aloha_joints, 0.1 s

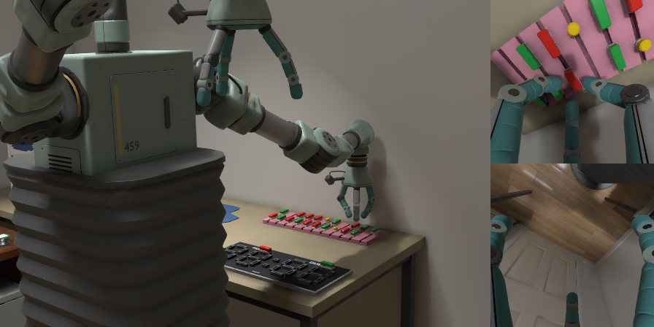R joints 119 23 -78 103 -106 133 129, 382 -66 507, 0 0 -100, 0 100 0, 142, tips 0 -82 147, 71 41 147, -71 41 147. L joints 33 50 99 50 -2 -115 -65, 124 791 56, 0 -1 -100, -100 4 0, 30, tips 0 24 146, 20 -11 146, -20 -11 146. Torso joints 457. Base. Camera 948 -781 590, -60 77 -21, 79 61 -3
[0.581, 0.864, 1.730, 0.869, -0.032, -2.009, -1.135, 0.21, 0.000, 0.024, 0.146, 0.020, -0.011, 0.146, -0.020, -0.011, 0.146, 2.078, 0.398, -1.356, 1.797, -1.856, 2.317, 2.247, 1.00, 0.000, -0.082, 0.147, 0.071, 0.041, 0.147, -0.071, 0.041, 0.147, 0.457, 0.000, 0.000, 0.000]

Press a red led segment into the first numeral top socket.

[0.571, 0.859, 1.734, 0.862, -0.029, -1.995, -1.135, 0.21, 0.000, 0.024, 0.146, 0.020, -0.012, 0.146, -0.020, -0.012, 0.146, 2.078, 0.397, -1.356, 1.798, -1.856, 2.317, 2.248, 1.00, 0.000, -0.082, 0.147, 0.071, 0.041, 0.147, -0.071, 0.041, 0.147, 0.457, 0.000, 0.000, 0.000]
